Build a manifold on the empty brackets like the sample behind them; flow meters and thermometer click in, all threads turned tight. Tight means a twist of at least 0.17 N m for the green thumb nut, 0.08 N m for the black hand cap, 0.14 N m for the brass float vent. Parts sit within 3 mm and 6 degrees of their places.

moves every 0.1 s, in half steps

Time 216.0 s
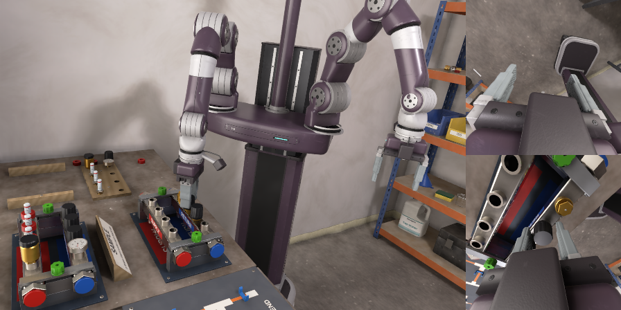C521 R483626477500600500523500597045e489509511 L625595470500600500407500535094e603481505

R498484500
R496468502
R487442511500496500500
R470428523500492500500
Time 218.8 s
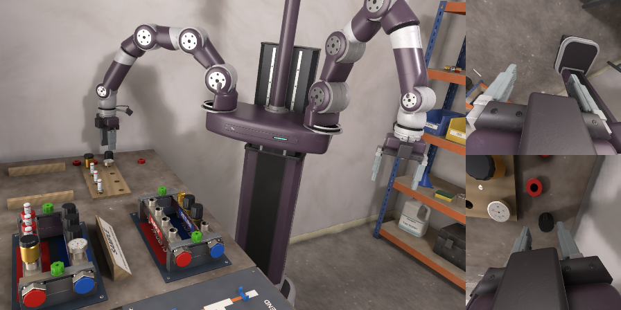C521 R390635590500600499428501569048e432523580 L624594471500600500406500535094e603481505

R495514510
hold
hold
R502498500500498500500
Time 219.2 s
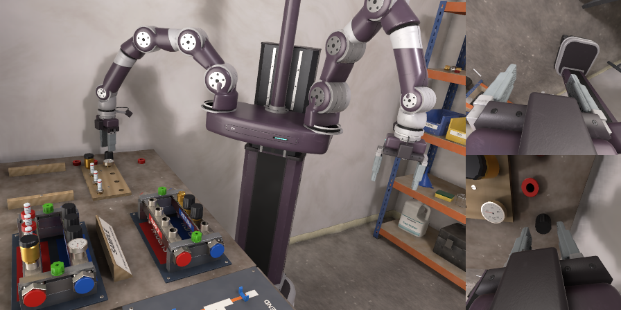C521 R389636591500600500428500569048e431525581 L624595471500600500407501535094e603481505

hold
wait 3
R502498498
R504498498
hold
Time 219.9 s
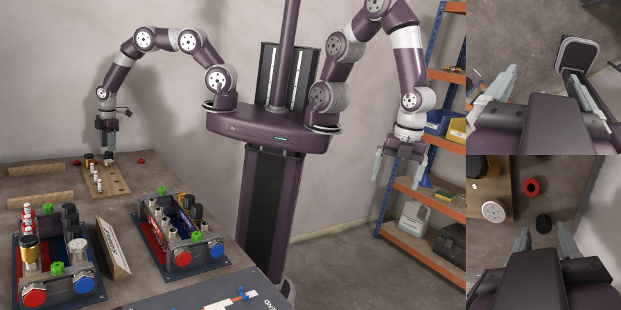C521 R390636590500600500427500568048e431525581 L624594471500600500407501535094e603481505

hold
hold
R500506500
R502516502
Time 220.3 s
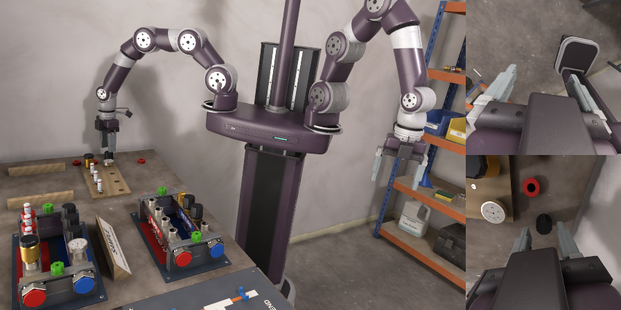C521 R390637590500600500427500568048e431525581 L624595471500600500407501535094e603481505

R502530504
R502538504
R502532502
R502520500
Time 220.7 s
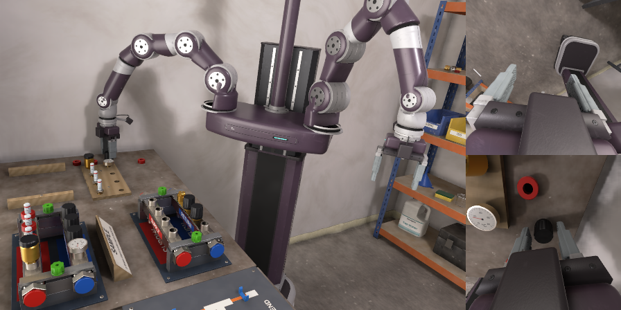C521 R390645591500600500427500568048e430531582 L624594471500600500407501535094e603481505

hold
R502500500
R502498500500500500483
hold
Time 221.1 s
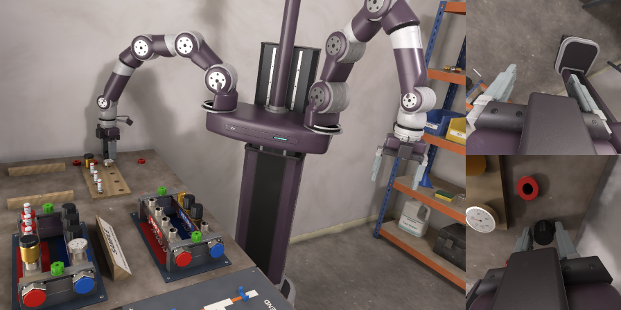C521 R390645591500600500427500568034e429532582 L624595471500600500407501535094e603481505

hold
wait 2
R500498500500500502496
hold
R502498500
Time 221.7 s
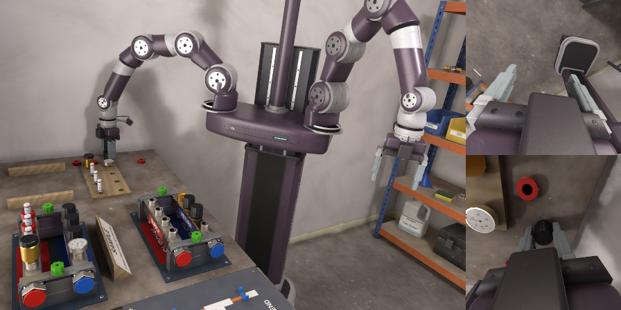C521 R390645591499600500427500568034e429532582 L624595471500600500407501535094e603481505

hold
R502496500
R502484500
R504468496500498500500
R514448477500482500500
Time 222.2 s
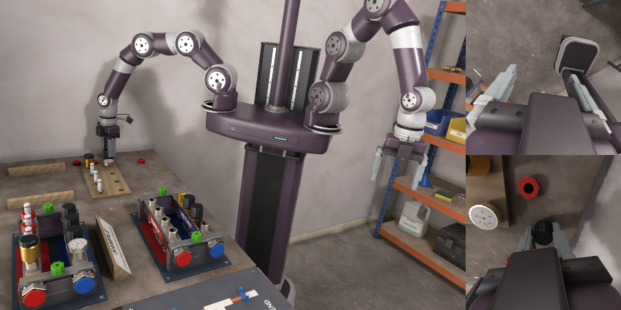C521 R390642591499600500427500568034e430529581 L624594471501600500407501535094e603481505

R528436455500464498500
R546448430502442498500
R560468406500424498500
R565480396500416498500
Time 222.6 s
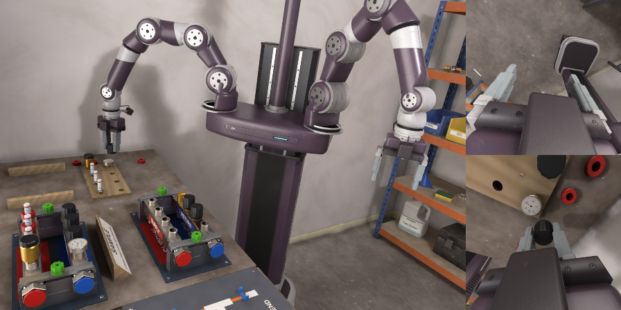C521 R399632576499600501405499533034e436516572 L625595471501600500406501535094e603481505

R563482398500416500500e537470439 Le500498500
R565484398498416500500
R565484398498416498500
R565484396500414498500
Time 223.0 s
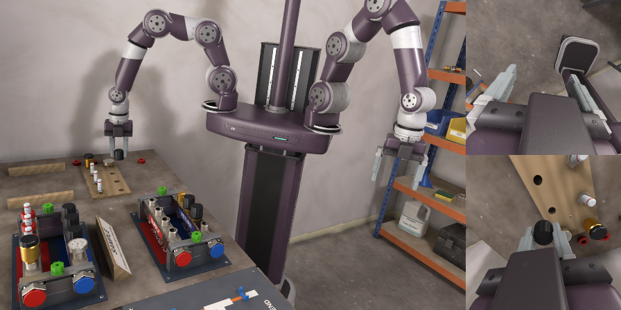C521 R412628554499600501405499470034e444509558 L625595470501600500407501535094e603481505

R563484396500416498500
R565484396498416498500
R565484398498416498500
R569482400498414498500
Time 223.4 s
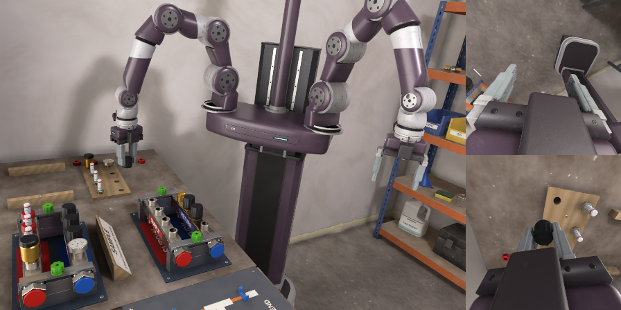C521 R426625531499600501441500419034e453505544 L625595470501600500407501535094e603481505

R572482401498414498500
R576484405498414498500
R583484412498416498500
R591484420500416498500
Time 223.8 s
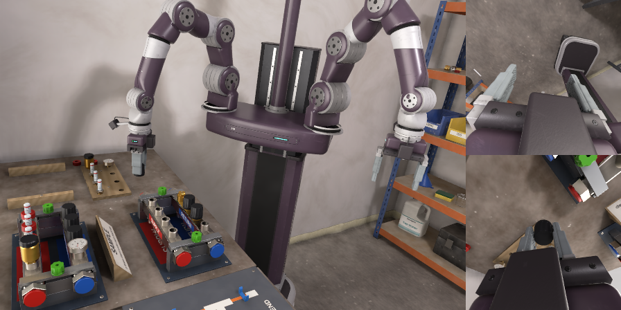C521 R442621511499600501501501400034e464502532 L625595470501600500407501535094e603481505

R598484427500416498500
R604484433498416496500
R605484441498420496500
R598484447500426498500
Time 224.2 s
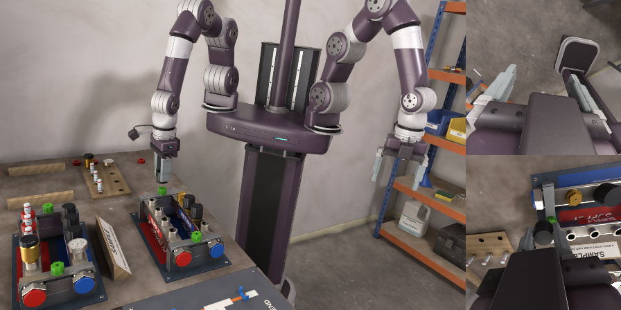C521 R463618495498600500559501420034e478500525 L625595470501600500407501535094e603481505

R586488454500434498500
R557502469500456496500
R529512485500478496500
R510510495
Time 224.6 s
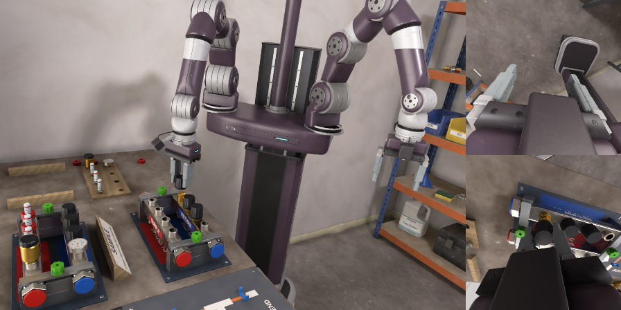C521 R476618488500600501583501444034e486500520 L625595470500600500407500536094e603481505

R502502500498498500500
R500500502
hold
hold
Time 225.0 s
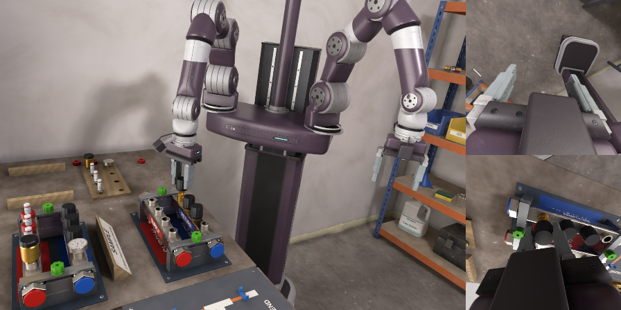C521 R477619488499600500584501445034e486501520 L625595470500600500407500535094e603481505

hold
R496498502
hold
hold
hold
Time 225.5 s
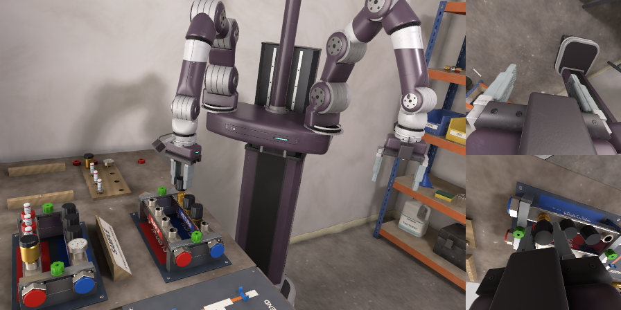C521 R476619488499600500584501445034e486501520 L625595470500600500407500535094e603481505

R500506504500492500500
R503514506500486500500
R503520506
R500526504
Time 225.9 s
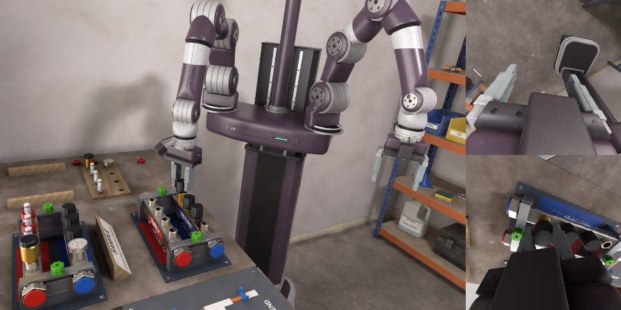C521 R477622489499600500587501450034e485503519 L625595470500600500407500535094e603481505

R500526502
R500520504
R498508502
R498502504
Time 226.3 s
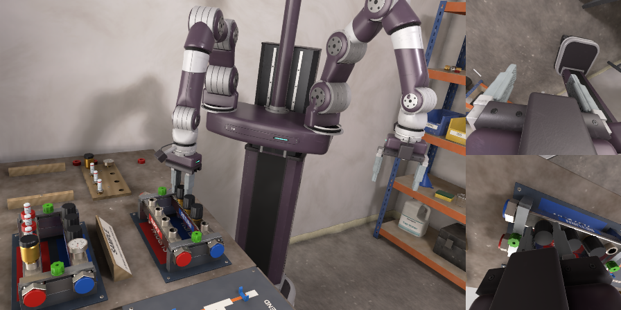C521 R477626488500600500587501450034e485506517 L625595470500600500407500535094e603481505

hold
hold
R498502504500548500500
R498502504500598500500
